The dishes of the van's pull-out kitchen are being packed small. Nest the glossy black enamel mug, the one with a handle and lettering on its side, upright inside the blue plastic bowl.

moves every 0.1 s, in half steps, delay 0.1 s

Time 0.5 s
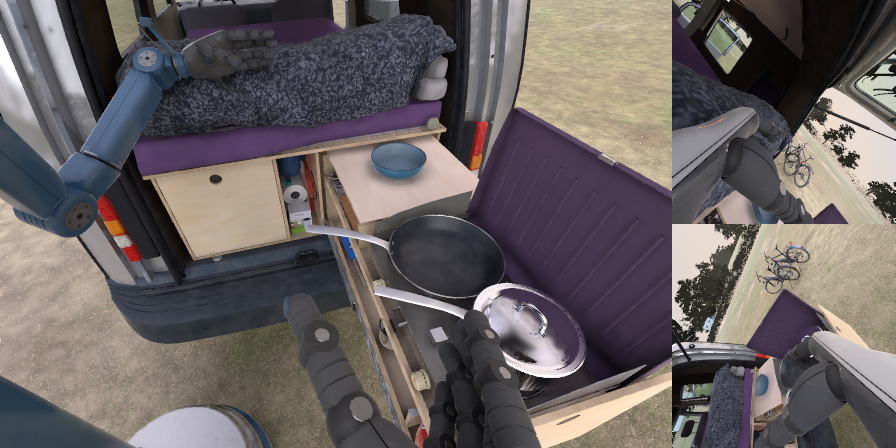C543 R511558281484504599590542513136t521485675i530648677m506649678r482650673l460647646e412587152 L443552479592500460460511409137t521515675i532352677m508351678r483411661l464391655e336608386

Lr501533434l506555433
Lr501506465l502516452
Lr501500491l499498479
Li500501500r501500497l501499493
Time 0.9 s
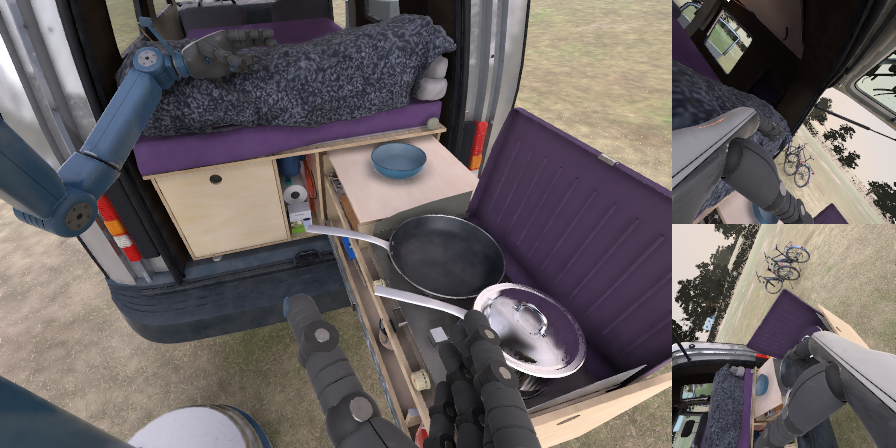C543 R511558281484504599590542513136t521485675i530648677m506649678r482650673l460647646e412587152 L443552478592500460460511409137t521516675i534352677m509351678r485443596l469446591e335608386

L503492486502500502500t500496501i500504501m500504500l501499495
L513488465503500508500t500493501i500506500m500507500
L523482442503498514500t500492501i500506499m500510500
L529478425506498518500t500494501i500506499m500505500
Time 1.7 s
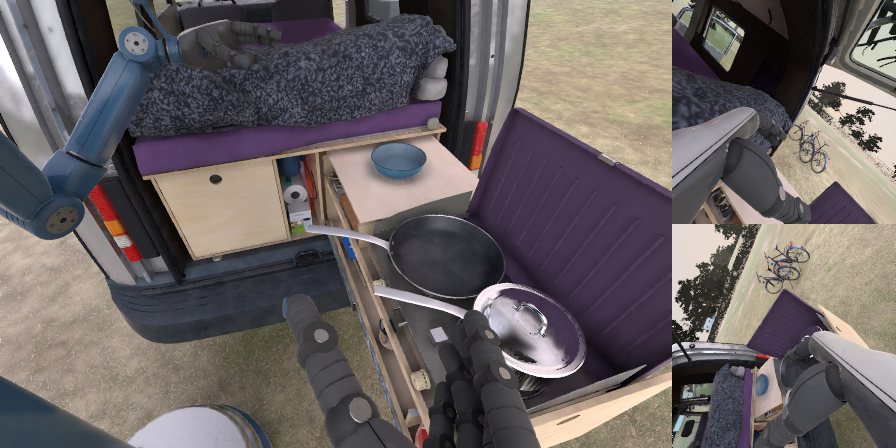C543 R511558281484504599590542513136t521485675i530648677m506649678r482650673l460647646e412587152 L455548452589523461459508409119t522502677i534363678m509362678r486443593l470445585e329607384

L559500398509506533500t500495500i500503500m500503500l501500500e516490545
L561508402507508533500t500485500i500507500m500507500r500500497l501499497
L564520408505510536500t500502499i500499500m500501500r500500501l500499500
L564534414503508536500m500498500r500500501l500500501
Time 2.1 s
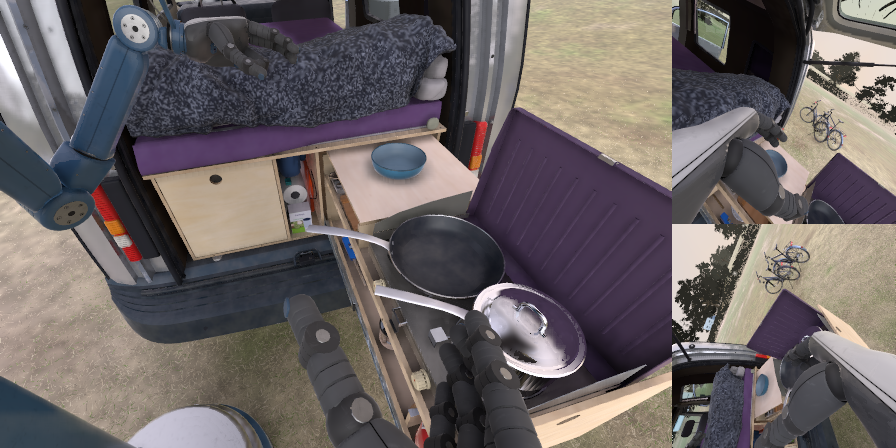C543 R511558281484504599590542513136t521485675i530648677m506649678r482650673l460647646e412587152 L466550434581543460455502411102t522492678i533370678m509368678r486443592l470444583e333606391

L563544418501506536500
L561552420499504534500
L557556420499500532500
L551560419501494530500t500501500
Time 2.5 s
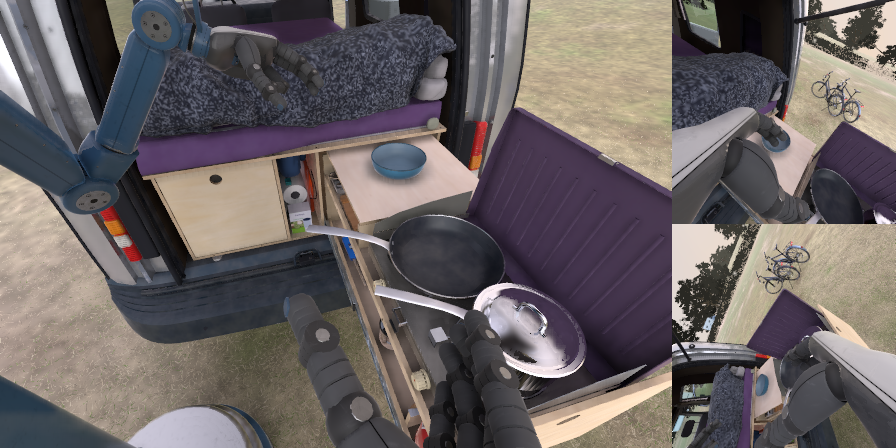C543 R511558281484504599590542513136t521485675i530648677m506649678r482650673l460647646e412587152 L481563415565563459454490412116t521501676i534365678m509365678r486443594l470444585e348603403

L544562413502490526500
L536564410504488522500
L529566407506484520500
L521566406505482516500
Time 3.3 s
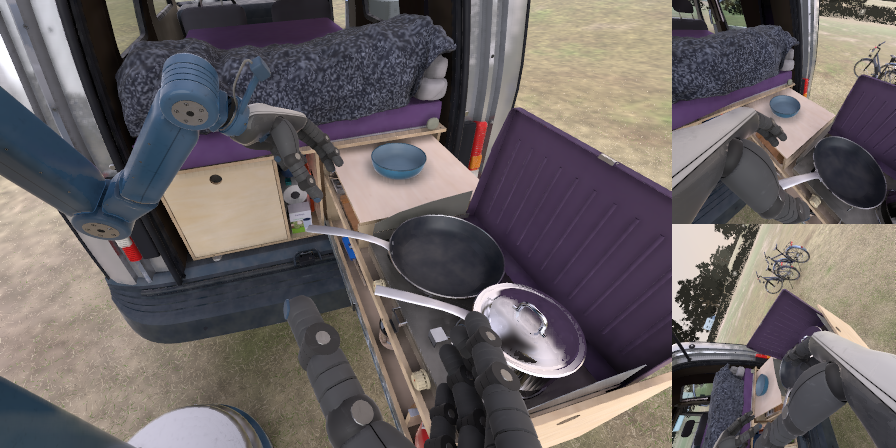C543 R511558281484504599590542513136t521485675i530648677m506649678r482650673l460647646e412587152 L492593377558579480481489402117t521502676i534365678m509364678r486443594l470444585e364612381

L503576407508482497500e486518421
L503576409508484495500e479514424
L502582415507484491500e471512430
L503586421507486489500e481506466
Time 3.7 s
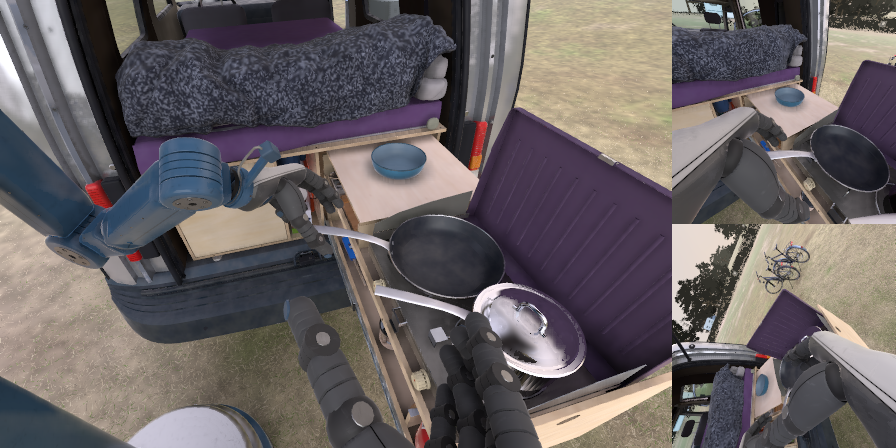C543 R511558280484504599590542513136t521485675i530648677m506649678r482650673l460647646e412587152 L493609358562578494494496400117t521502676i534365678m509364678r486443594l470444585e359615365

L502596432505486487500e485502491
L505602445505488485500e490500497
L509610465504488484500e501498512
L513612485502486484500e507498511
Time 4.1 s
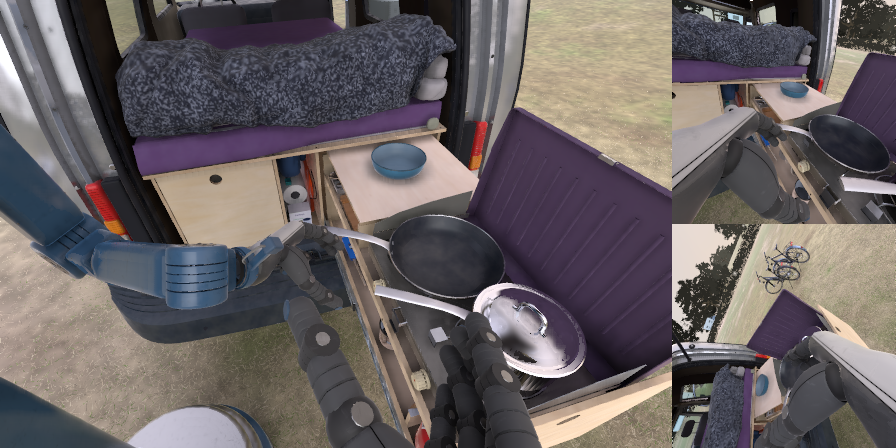C543 R511558281484504599590542513136t521485675i530648677m506649678r482650673l460647646e412587152 L495630346570571505505502400117t521502676i534365678m509364678r486443594l470444585e357615364

L517604510500486484500e508500499
L521590528499486486500e511502491
L522574540499486488500e517502492
L522560544499486490500e524500494
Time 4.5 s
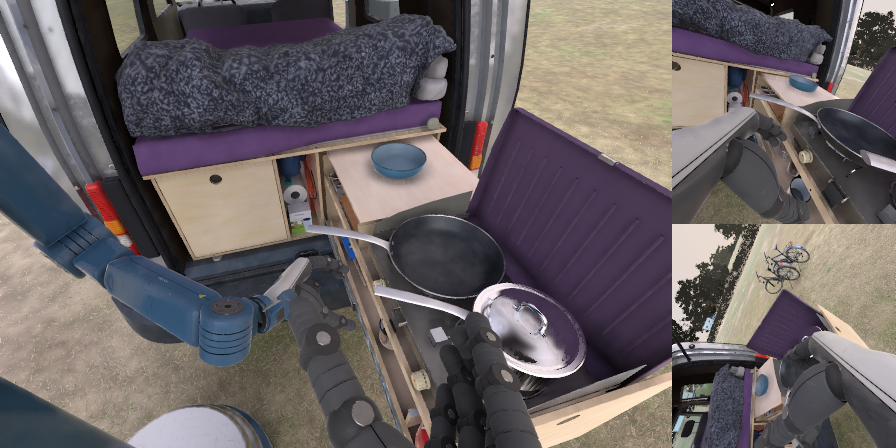C543 R511558280484504599590542513136t521485675i530648677m506649678r482650673l460647646e412587152 L500650350577562513516502401117t521502676i534365678m509364678r486443594l470444585e359616363

L520548544499488492500e524500496
L518536539499490494500e524500498
L513526533500490496500
L508518525500492496500
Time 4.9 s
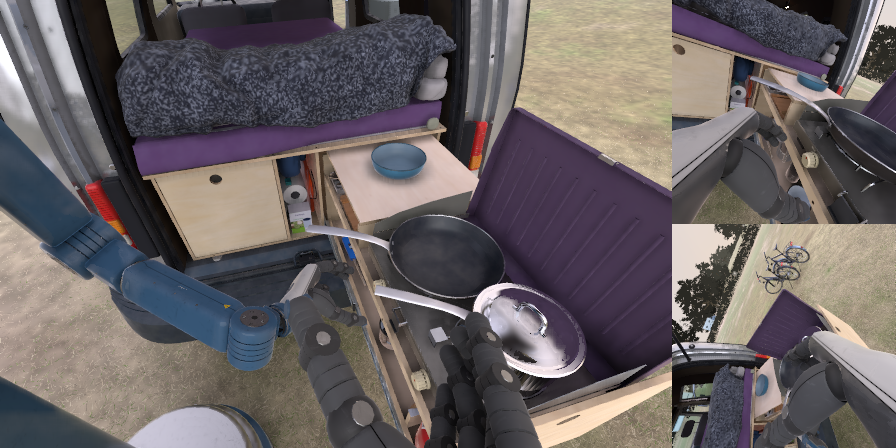C543 R511558281484504599590543513136t521485675i530648677m506649678r482650673l460647646e412587152 L505658358579558520523501403117t521502676i534365678m509364678r486443594l470444585e363616362

L504512516
L499504508
hold
hold
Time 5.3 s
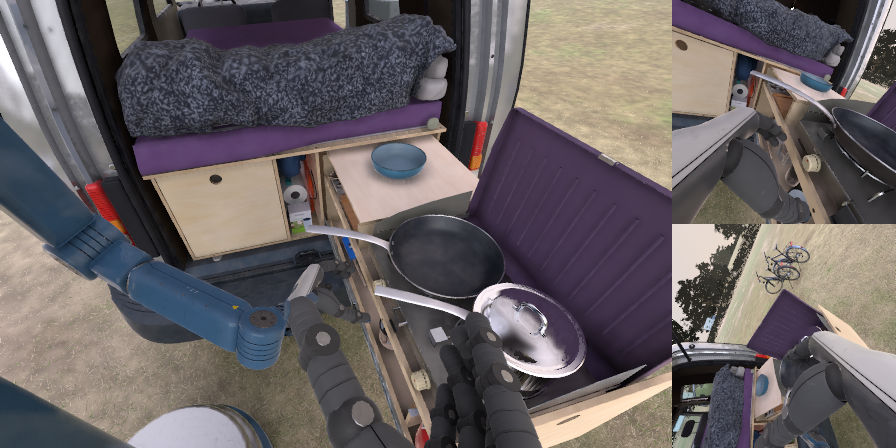C543 R511558280484504599590542513136t521485675i530648677m506649678r482650673l460647646e412587152 L506660360579557521525501403117t521502676i534365678m509364678r486443594l470444585e364616362

hold
hold
hold
L496496502
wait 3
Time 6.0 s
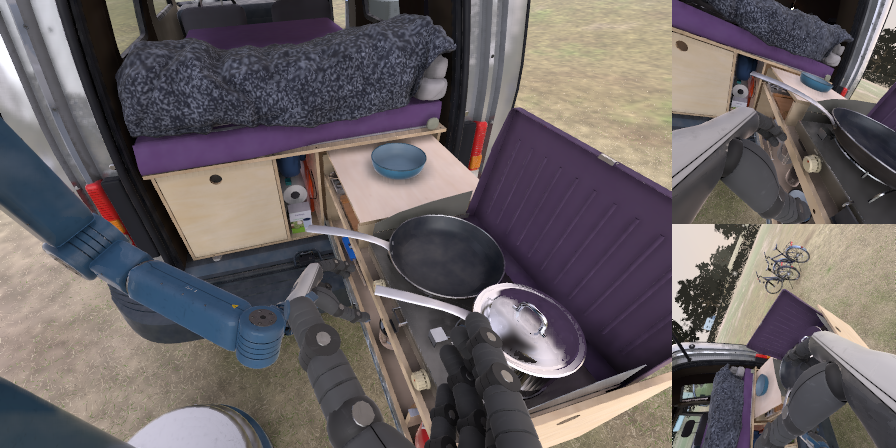C543 R511558281484504599590542513136t521485675i530648677m506649678r482650673l460647646e412587152 L505660360579557521525501403117t521502676i534365678m509364678r486443594l470444585e364616362

L498500502
R496506502e502508502 L498506502e506506499
R496518502e502520502 L498518500e506518499
R496530502e502534502 L498530500e504534500
R498540500e502542502 L498542502e504542500
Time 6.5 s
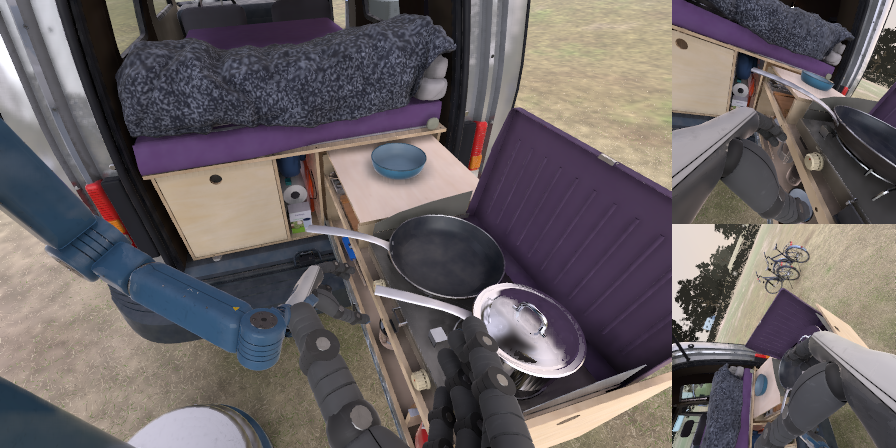C543 R511562281484504599590542513136t521485675i530648677m506649678r482650673l460647646e412590152 L505664360579557521525501403117t521502676i534365678m509364678r486443594l470444585e364619362

R498550500e498546502 L498550502e504544498
R496550502e498546502 L498550500e504542498
R496544502e500544502 L496544500e504542498
R496540502e502542502 L496540502e504542500
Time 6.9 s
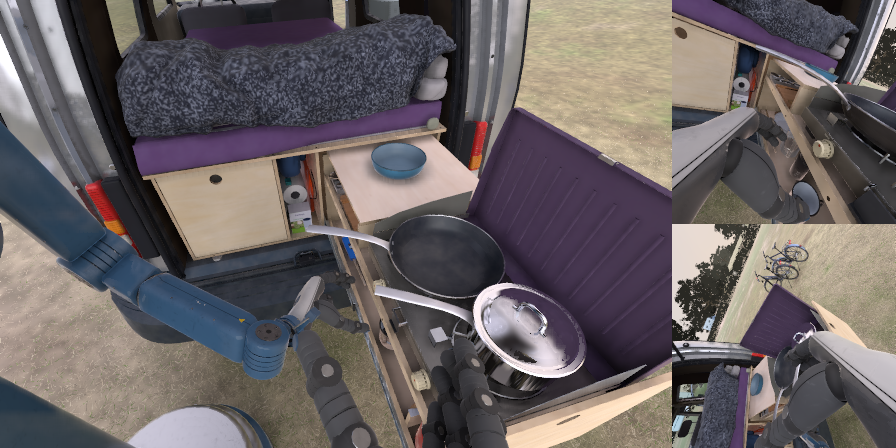C543 R511571280484504599590542513136t521485675i530648677m506649678r482650673l460647646e411597152 L506673360579557521525501403117t521502676i534365678m509364678r486443594l470444585e364626362

R496536502e504542502 L496538502e504542500
R496538502e504542502 L498538502e504542500
R498538502e504542502 L498540500e504542498
R498540500e504542500 L498540500e504542498
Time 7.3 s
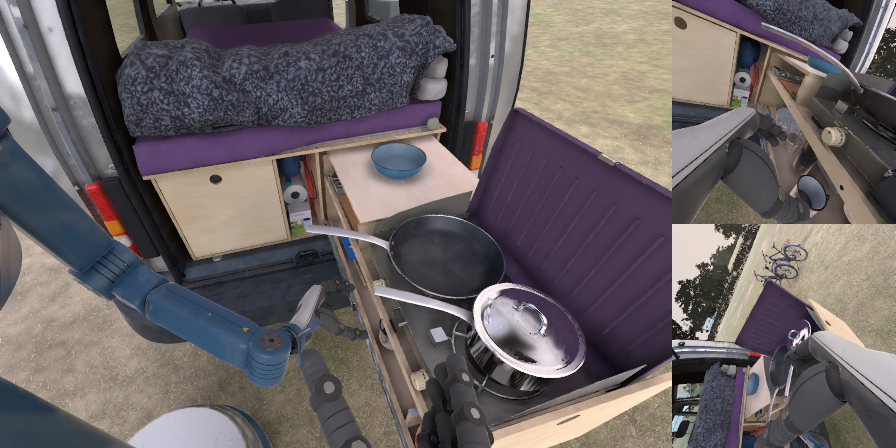C543 R511581281484504599590542513136t521485675i530648677m506649678r482650673l460647646e411609153 L505683360579557521525501403117t521502676i534365678m509364678r486443594l470444585e364637362

R496538500e504542500 L498540500e504542500
R496540502e502542502 L498540502e504542500
R496536502e504542502 L498538502e504542500
R496538502e504542502 L498540500e504542498
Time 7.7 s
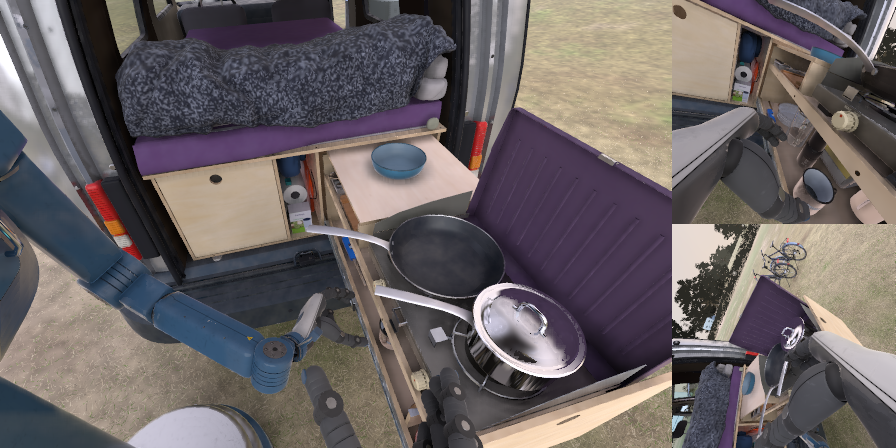C543 R511590280484504599590542513136t521485675i530648677m506649678r482650673l460647646e411617152 L505692360579557521525501403117t521502676i534365678m509364678r486443594l470444585e364646362

R496538502e504542502 L498538500e504542500
R498536502e506542501 L498534500e502542500
R498524500e510538501 L498524502e502540502
R496510500e508522499 L498512502e502524500
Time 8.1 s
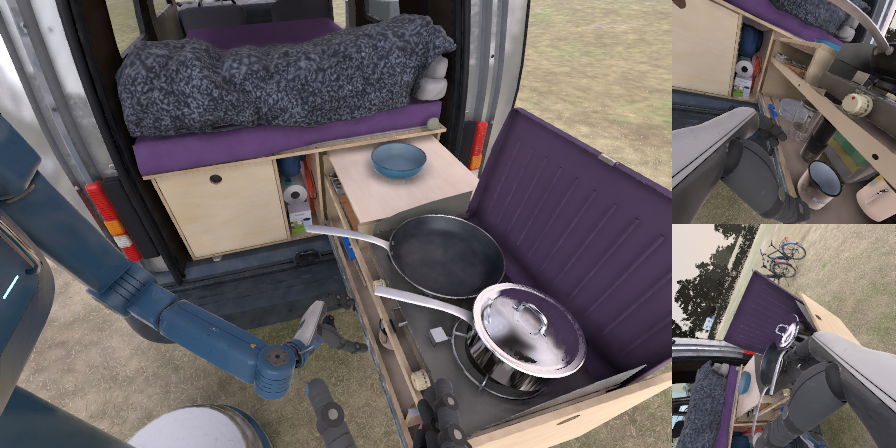C543 R511598280484503599590543513136t521485675i530648677m506649678r482650673l460647646e412626152 L505700360579557521525501403117t521502676i534365678m509364678r486443594l470444585e364655362

R496500502 Le504506500
hold
hold
hold
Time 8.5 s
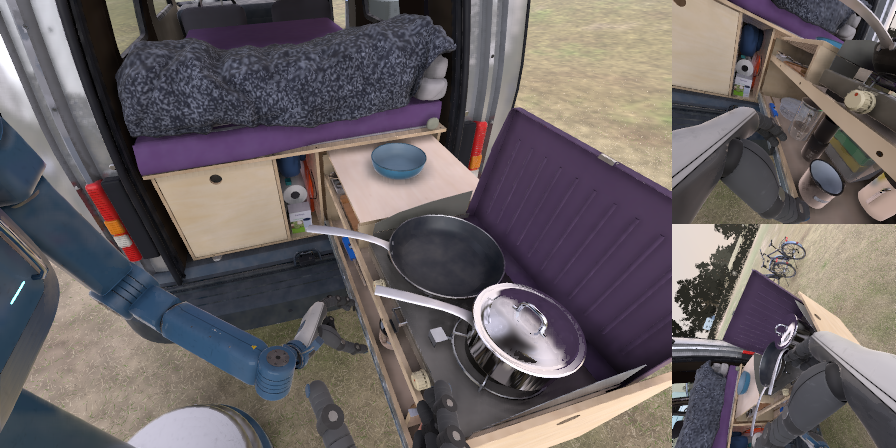C543 R511598281484504599590542513136t521484675i530648677m506649678r482650673l460647646e412627152 L505700360579557521525501403117t521502676i534365678m509364678r486443594l470444585e364655362

L512504503498502502500t500498500m500501500
L531510507498506504500t500495500i500504500m500504500
L547514512499510506500t500494500m500505500
L555518511499512506500i500504500m500505500
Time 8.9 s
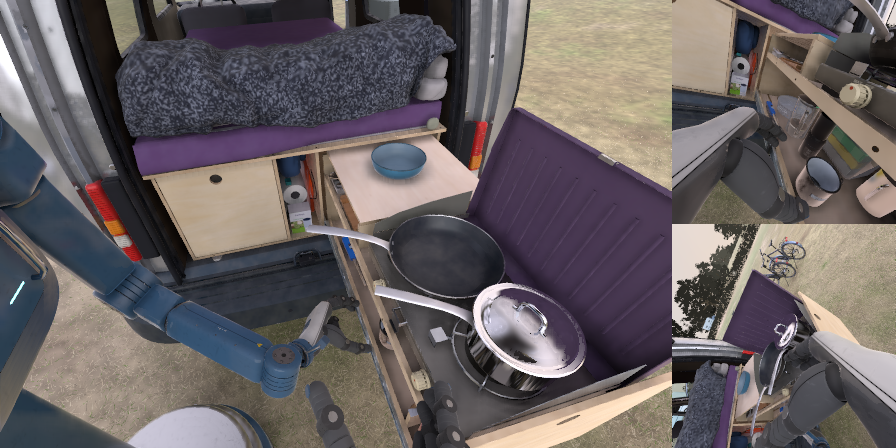C543 R511598280484504599590542513136t521484675i530648677m506649678r482650673l460647646e412627152 L510702361579559519522501403111t522499676i533367678m509367678r486443594l470444585e366655362

L561518512497514506500t500496500i500501500m500502500e552494519
L561518512497514508500t500489501i500505501m500505500r500500497l500500497e554492521
L557516513497512508500t499500500i500502500m500501500r500501500l501500500e552490515
L549516509499510506500t500503500r500500501
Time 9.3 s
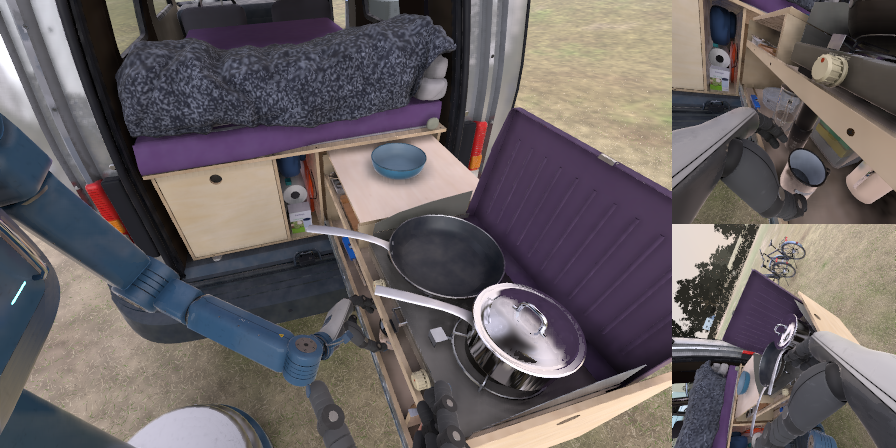C543 R511598281484504599590543513136t521484675i530648677m506649678r482650673l460647646e412627152 L525707362577564510513500401097t522490677i533372679m509372678r486443592l470444583e379653366

L543512508498508504500l500500501
L535512507498506504500
L526508504t500501500
L518506502
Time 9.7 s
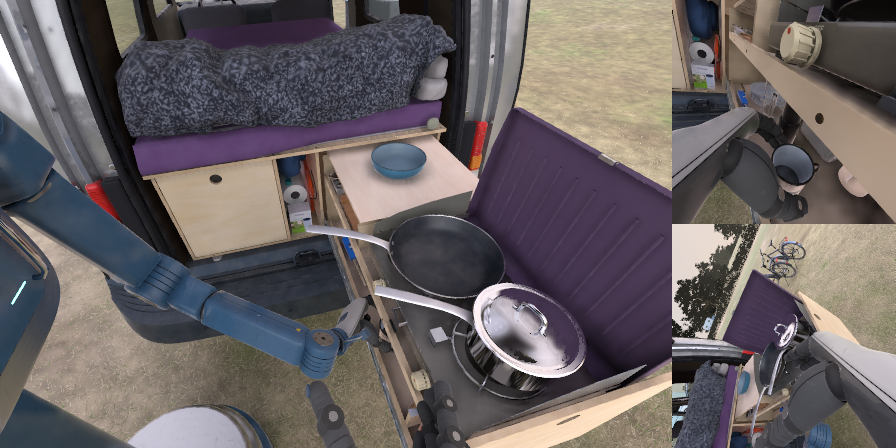C543 R511598281484504599590542513136t521484675i530648677m506649678r482650673l460647646e412627152 L533710364575565506508500400104t522496677i534371678m509371678r486443594l469444584e386652366

L508504501
hold
L498498502
hold
Lt500498500i500501500m500502500
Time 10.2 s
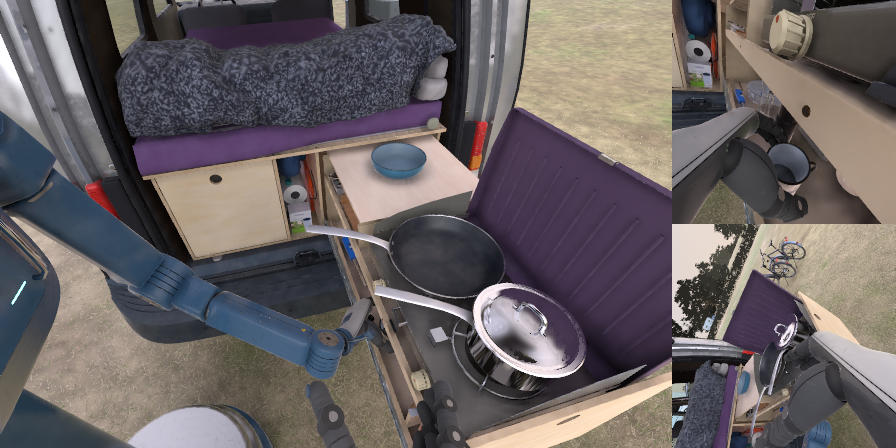C543 R511598281484504599590542513136t521484675i530648677m506649678r482650673l460647646e412627152 L534711364575566506508499400104t521496677i534371678m509371678r486443594l469444584e387652366

Lt500495500i500505500m500505500
Lt500492500i500508500m500509500
Lt500490500i500510500m500510500
Lt500489500i500510500m500511500
Lt500489500i500511500m500510500
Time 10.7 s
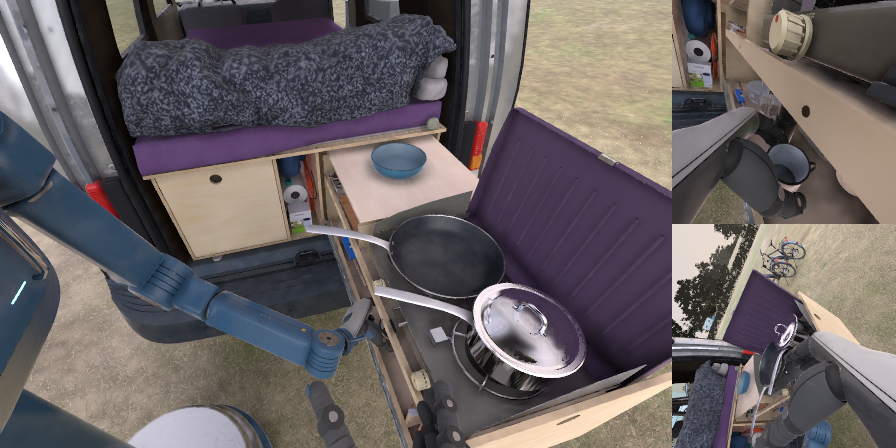C543 R511598281484504599590542513136t521484675i530648677m506649678r482650673l460647646e412627152 L534711364575566506508499400085t522487677i533381678m508381678r486443594l469444584e387652366

Lt500497500i500505500m500499500
Lt500502500i501500500m501500500
Lt500491499i500503499m500505499r500500498l501500499
Lt501480498i499509499m500512498r500500496l501499496
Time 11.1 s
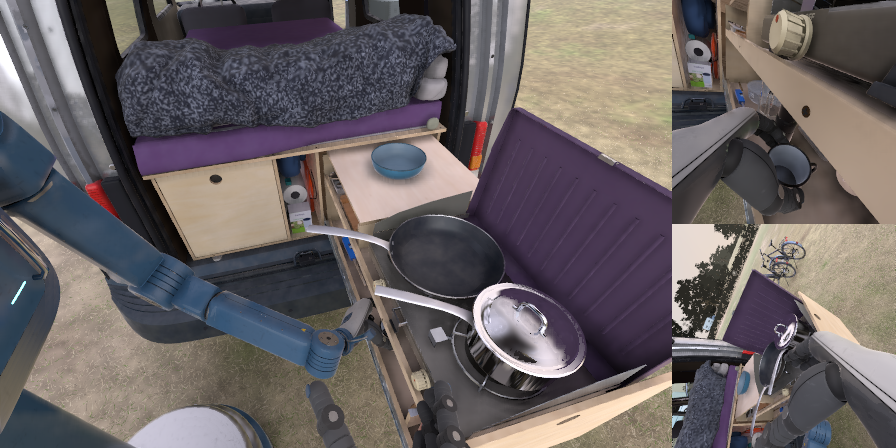C543 R511598281484504599590542513136t521484675i530648677m506649678r482650673l460647646e412627152 L534711364575566506508499400078t522484677i534386678m509384678r486443594l469444584e387652366

L498496500t501472496i499514498m500514497r500500496
L498486500i499513499r500500496l501499496
L496472500t502472496i499515499m500516497r500500496l501499497
L492462501r500500496l501499497e495500511
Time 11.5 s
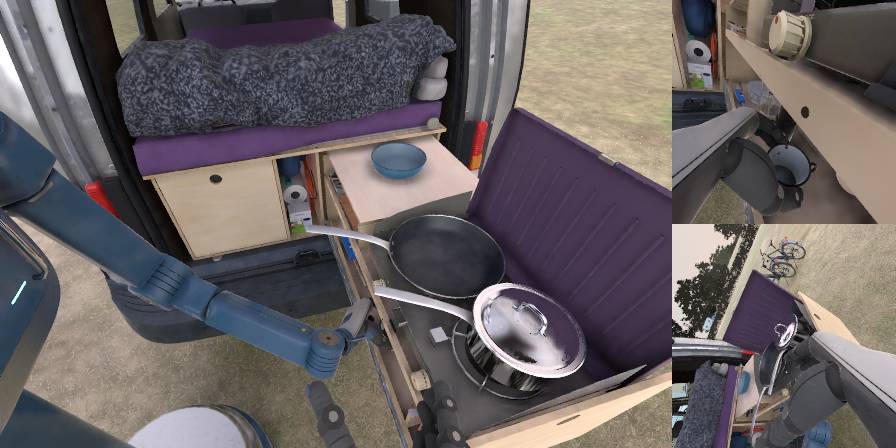C543 R511598281484504599590542513136t521484675i530648677m506649678r482650673l460647646e412627152 L534709363575566506508499400073t521481676i534388678m509387678r486443589l470443580e386652366

L486458497r500499496l500499497e491500513
L480466496m499514497r500499496l500499497
L477476494t502473496i499513498r500499496l500499497
L484488500t502474496i499512498m499513497r499499496l500499497
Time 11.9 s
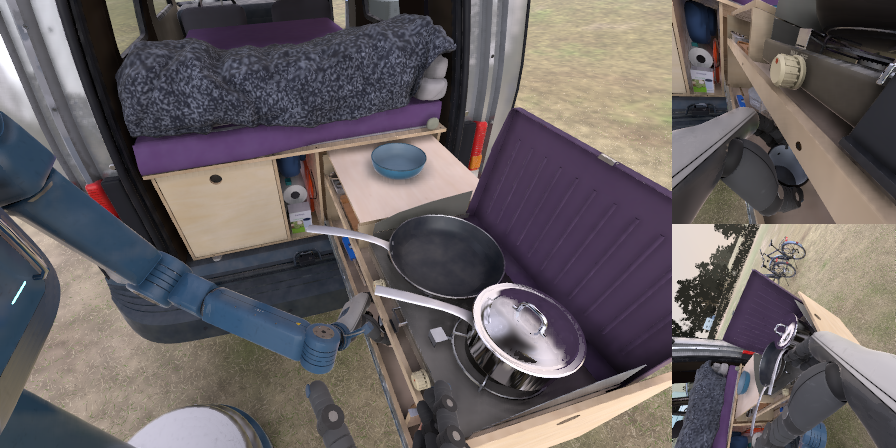C543 R511598281484504599590542513136t521484675i530648677m506649678r482650673l460647646e412627152 L531702363575566506508499400072t521481677i534389678m509387678r486442584l470442576e383652368

L494494501t502475496l500499497
Lt502475497i499511499m500512498r499498498
Lr500498498
L494496503
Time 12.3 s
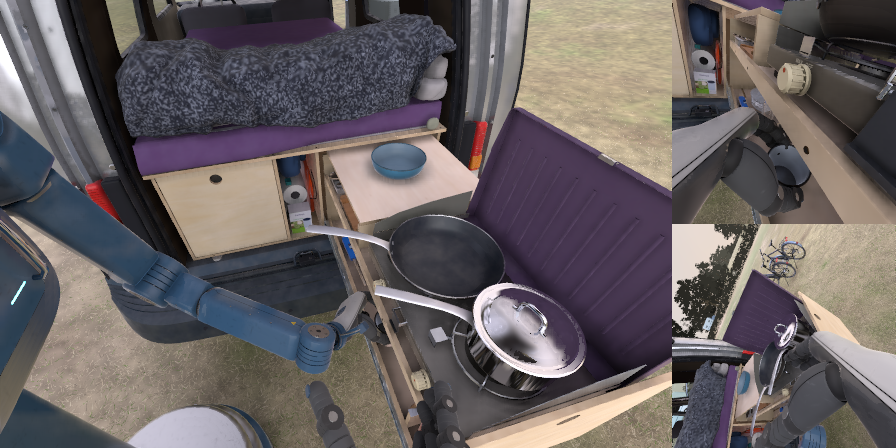C543 R511598281484504599590543513136t521485675i530648677m506649678r482650673l460647646e412627152 L530701362575566506508499400073t521481677i534389678m509387678r486441581l469441573e382652368

L481488512
L464482522500496500500
L445476533500494500500
L431470539500492498500e446502527
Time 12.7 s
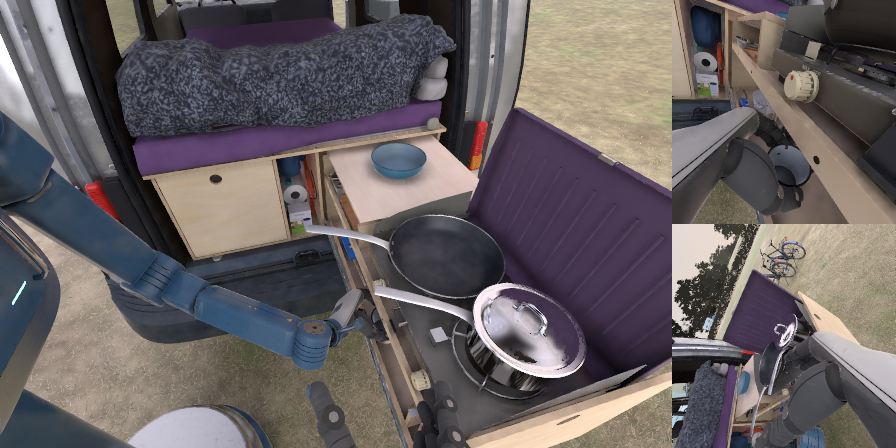C543 R511598281484504599590542513136t521485675i530648677m506649678r482650673l460647646e412627152 L526699365575566507509500400073t521481677i534388678m509387678r486440580l469441572e379653369

L420464548500492498500e435500536
L415458552500492498500t502477497r499499499e429498537
L411456557502490500500e427496537
L411454557502490500500e427492537
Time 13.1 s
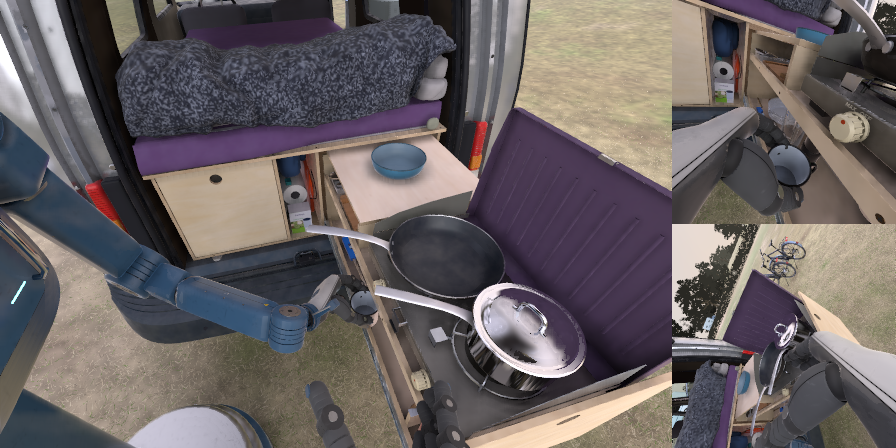C543 R511598281484504599590542513136t521484675i530648677m506649678r482650673l460647646e412627152 L508691376575566511515499401073t521481677i534388678m509387678r486440579l469441572e360653378

L413450558500490500500e429488537
L415448558500490498500e431484537
L419442560502490498500e435482536
L423438561502490500500e443480538
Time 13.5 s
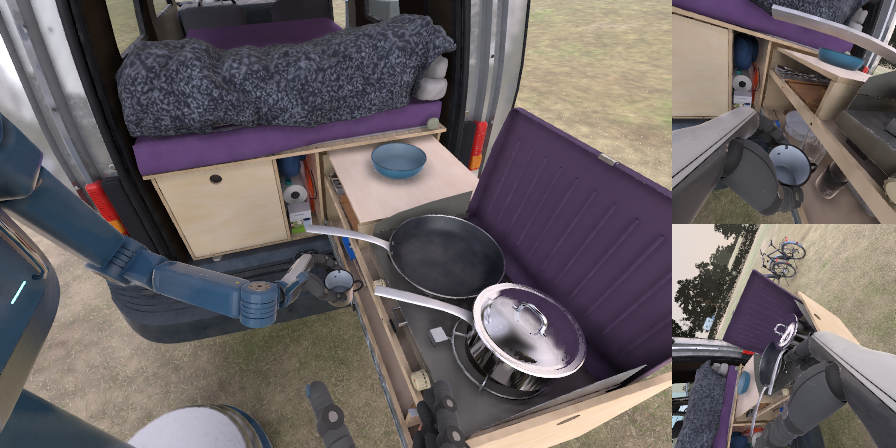C543 R511598281484504599590542513136t521484675i530648677m506649678r482650673l460647646e412627152 L490681388574566516522499402073t521481677i534388678m509387678r485439579l469441572e345649387

L434428565502490500500e453480539
L444422566500490500500e463478538
L454416565500492500500e475480536
L464412564502492500500e487482537
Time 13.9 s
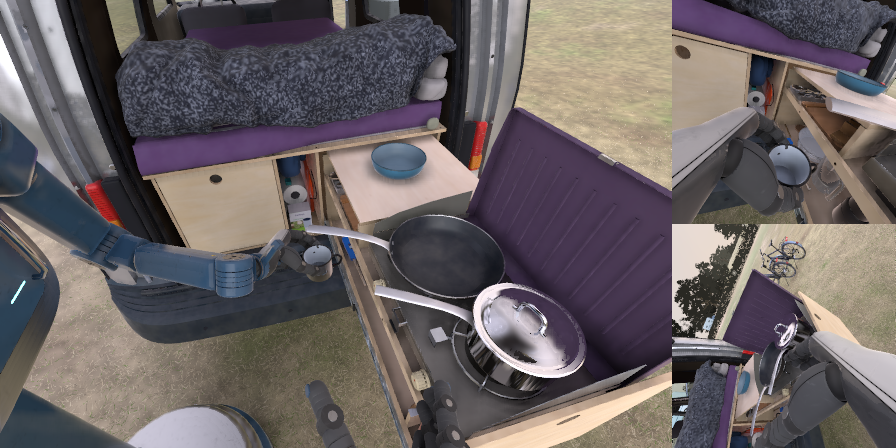C543 R511598281484504599590542513136t521484675i530648677m506649678r482650673l460647646e412627152 L478668399573566520527499404073t521481677i534388678m509387678r485439579l469441572e337646393

L474408565502492500500e502484538
L484402564502492498500e518484537
L496398559502492498500e535490533
L507398556502492500500e553494531
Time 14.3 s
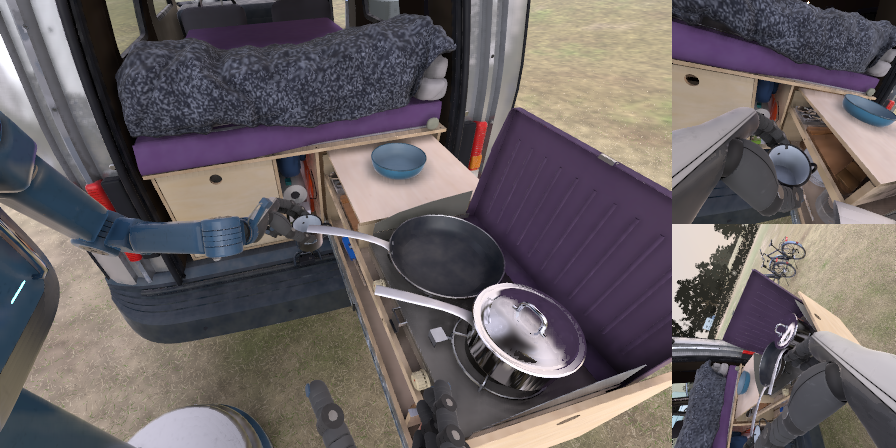C543 R511598281484504599590542513136t521484675i530648677m506649678r482650673l460647646e412627152 L473649413572566523531499405073t521481677i534389678m509387678r485439579l469441572e336642401

L523400554500494500500e571494531
L535404555500494500500e583492532
L549412556e593490531
L562420556e595486531
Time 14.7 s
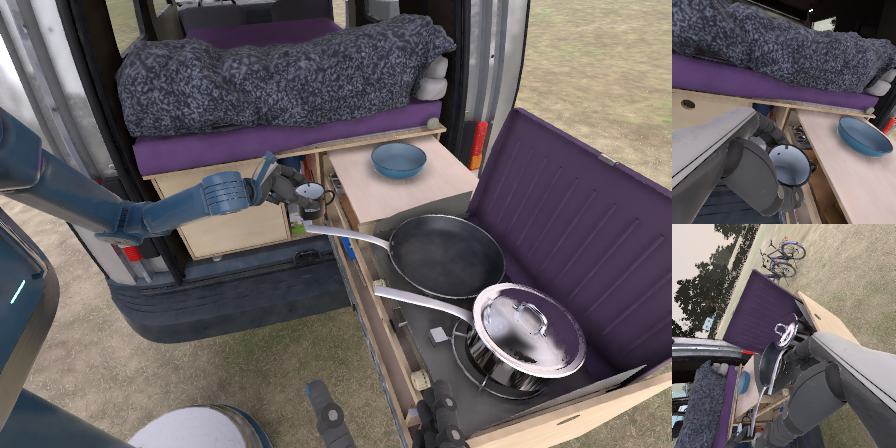C543 R511598281484504599590542513136t521484675i530648677m506649678r482650673l460647646e412627152 L478627426571566526536499407073t521481677i534388678m509387678r485439579l469441572e353639410

L572432557e595482531
L578440557502500498500e591478528
L582450559e587476524
L584456560502502498500e582474522
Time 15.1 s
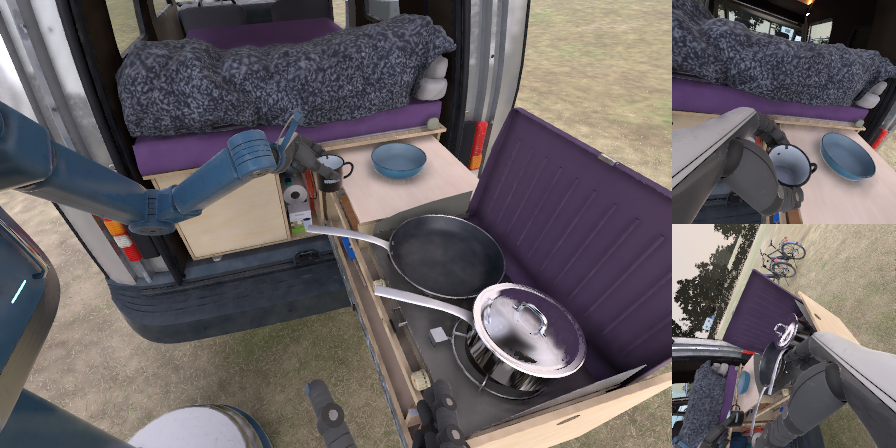C543 R511598281484504599590543513136t521484675i530648677m506649678r482650673l460647646e412627152 L492615436570566526536499407073t521481677i534389678m509387678r485439579l469441572e368636415

L586462560e578472521
L588466560502504498500e576470517
L590474560e572468513
L588482558502504498500e567470510
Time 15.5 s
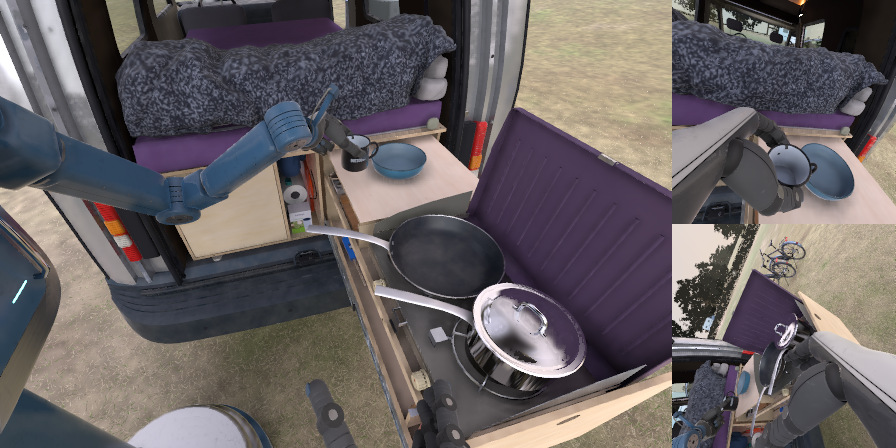C543 R511598281484504599590542513136t521484675i530648677m506649678r482650673l460647646e412627152 L514607451571566525534500406073t521481677i534389678m509387678r485439579l469441572e389628420

L582490555e559472506
L573498549502504498500e553476503
L562502542e544480500
L554506535500502498500e538482498
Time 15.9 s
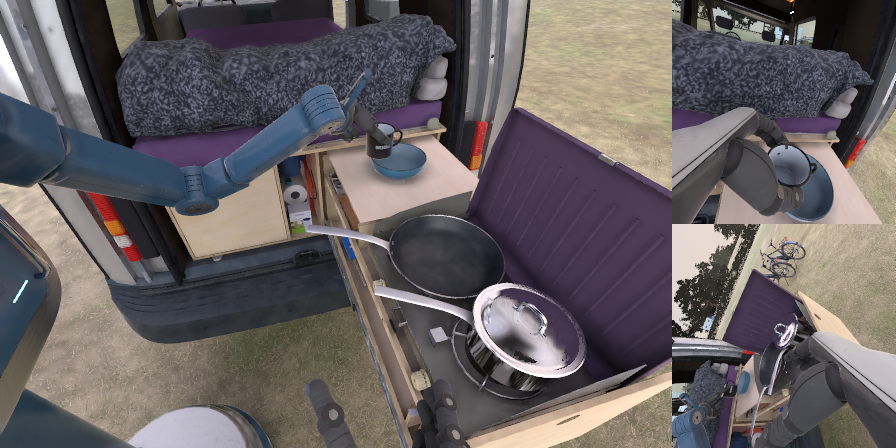C543 R511598281484504599590542513136t521484675i530648677m506649678r482650673l460647646e412627152 L531606462571566524532500405073t521481677i534389678m509387678r485439579l469441572e400623421

L545508530500502498500
L538508524
L528506519502502498500
L519504512
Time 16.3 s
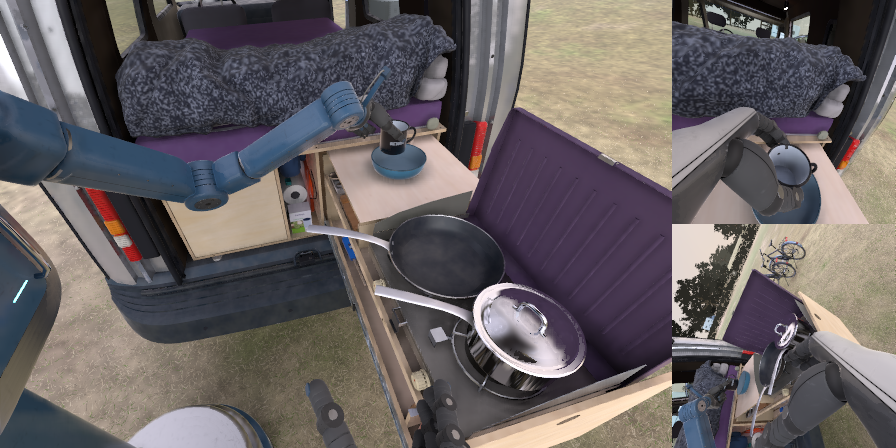C543 R511598281484504599590542512136t521484675i530648677m506649678r482650673l460647646e411627152 L541607468572566522530499405073t521481677i534389678m509387678r485439579l469441572e406620421

L509502507
hold
hold
hold
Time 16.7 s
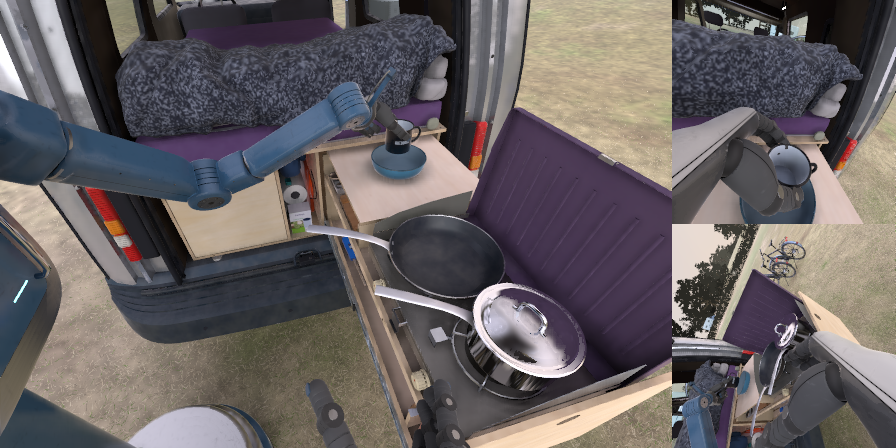C543 R511598281484504599590542513136t521484675i530648677m506649678r482650673l460647646e411627152 L543608470572566522530500405073t521481677i534389678m509387678r485439579l469441572e407619421

hold
hold
L498498496
hold
L498496496
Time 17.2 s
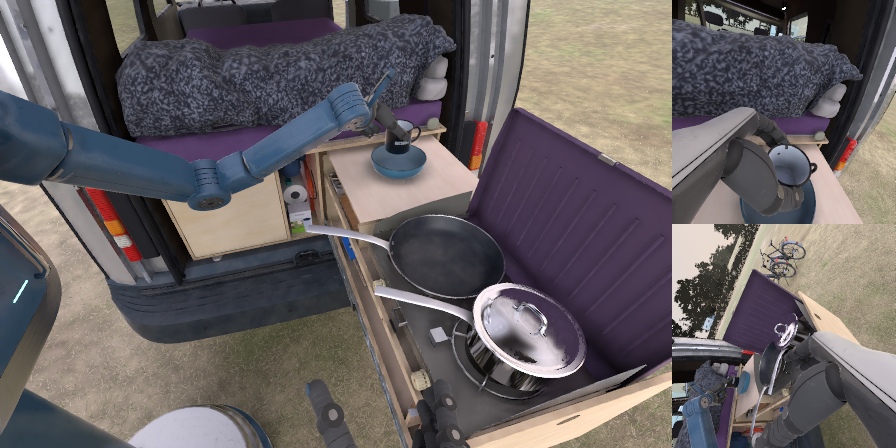C543 R511598281484504599590542513136t521485675i530648677m506649678r482650673l460647646e411627152 L543608470572566522530500405073t521481677i534389678m509387678r485439579l469441572e407620420

hold
hold
L498516500
L500534500e495508494
L500550498e491512493
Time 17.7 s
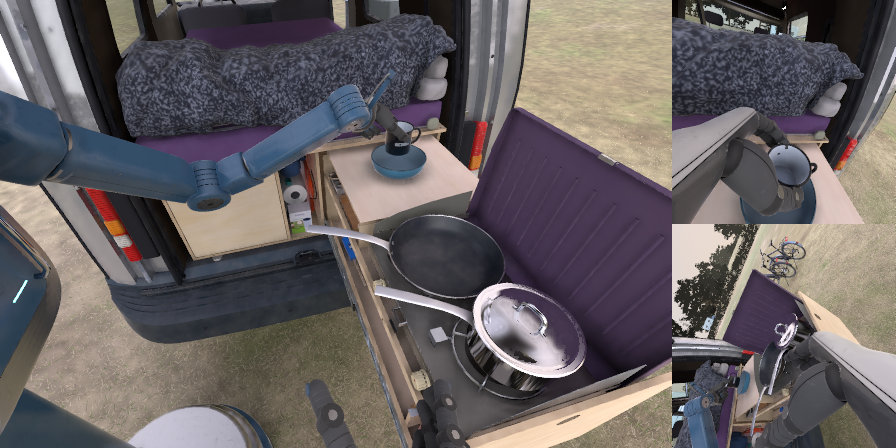C543 R511598281484504599590542513136t521484675i530648677m506649678r482650673l460647646e411627152 L544612470572566522530500405073t521481677i534389678m509387678r485439579l469441572e406621420

L498550498e489514491
L498548498e491514489
L498536498e495510490
L496526498498500500500
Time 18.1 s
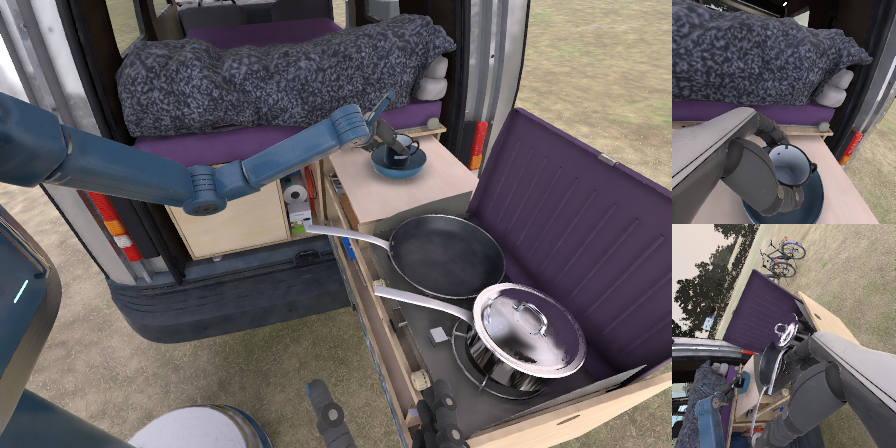C543 R511598281484504599590542513136t521484675i530648677m506649678r482650673l460647646e411627152 L544621470572565522530500405073t521481677i534389678m509387678r485439579l469441572e404623419

L498516498
L498506498
Lt503478497
hold
